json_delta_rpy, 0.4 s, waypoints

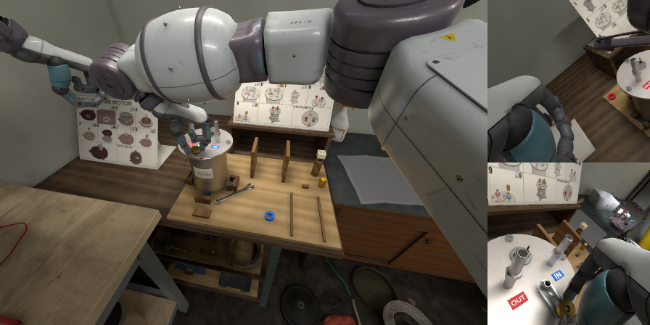R 652 245 255, 0 1 -100, 45 -89 -1, 10, tips 18 35 154, 26 78 154, 9 55 88. L 633 514 371, 0 0 -100, -98 19 0, 0, tips 24 -50 133, 30 -64 135, 9 -56 79. Base. Head 11 40. Camera 228 16 575, 76 14 -64, 19 -98 0

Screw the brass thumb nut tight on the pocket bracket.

{"right": {"position": {"x": 0.2, "y": 0.5, "z": 0.8}, "rotation": {"roll": 0.0, "pitch": 0.0, "yaw": -0.1}, "grip": 0.14, "thumb": {"thumb_x": 5.5, "thumb_y": -4.1, "thumb_z": -0.3}, "index": {"index_x": -3.4, "index_y": 7.0, "index_z": 0.0}, "middle": {"middle_x": 0.0, "middle_y": 0.0, "middle_z": 0.1}}, "left": {"position": {"x": 0.2, "y": 0.0, "z": -0.1}, "thumb": {"thumb_x": 1.7, "thumb_y": -8.6, "thumb_z": -4.2}, "index": {"index_x": 0.0, "index_y": 7.5, "index_z": -4.4}, "middle": {"middle_x": 0.0, "middle_y": -0.5, "middle_z": 0.5}}, "base": {"forward": 0.0, "left": 0.1, "turn_left": 0.0}}
